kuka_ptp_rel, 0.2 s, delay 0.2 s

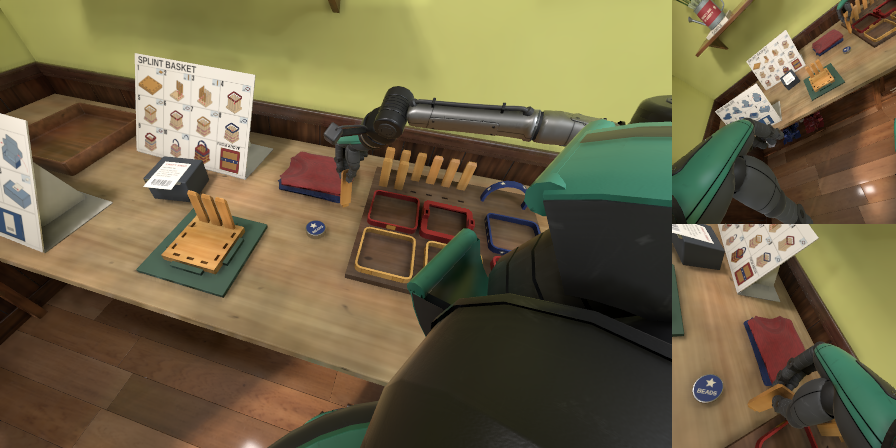R joints 108 98 -116 116 57 -52 47, 438 -455 165, 0 0 -100, 95 -30 0, 3, tips 15 38 124, 23 56 125, 6 55 125, -10 42 56, -22 42 51. L joints -14 94 58 87 119 -103 -37, 361 457 487, 0 1 -100, -66 75 1, 96, tips 15 12 123, 21 -106 124, 4 -106 125, -13 -107 122, -28 -104 102. Torso joints 311. Base. Head -44 45. Camera 85 -57 567, 47 -49 -73, -69 -72 4

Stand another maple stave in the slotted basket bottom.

R: PTP_REL {A1 -1.49, A2 -5.69, A3 0.75, A4 -0.79, A5 2.71, A6 2.96, A7 -3.78}
R: GRIP(0.0)
